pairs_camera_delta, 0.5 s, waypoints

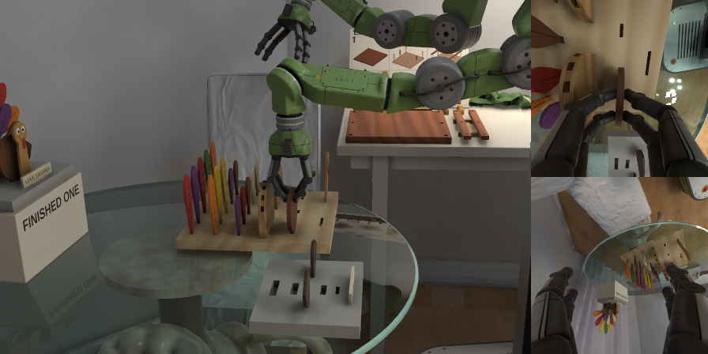R 44 -340 1987, -35 93 -12, 73 19 -65, 126, tips 18 -74 147, 18 74 147, -18 74 147, -18 -74 147. L 58 36 1564, 4 95 32, 99 1 -15, 6, tips 18 11 146, 18 -10 147, -18 -11 146, -18 10 147. Base. Camera 651, -3 -95 -32

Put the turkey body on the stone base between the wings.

R: position x=+1 y=+1 z=+0 index index_x=+0 index_y=+0 index_z=+0 middle middle_x=+0 middle_y=+0 middle_z=+0 ring ring_x=+0 ring_y=+0 ring_z=+0 | L: position x=-1 y=-35 z=-22 rotation rx=+0.5 ry=-0.2 rz=+0.6 grip=-6 thumb thumb_x=+0 thumb_y=-13 thumb_z=-6 index index_x=+0 index_y=+19 index_z=-10 middle middle_x=+0 middle_y=+20 middle_z=-10 ring ring_x=+0 ring_y=-20 ring_z=-10 | base forward=+0 left=+0 turn_left=+0.0
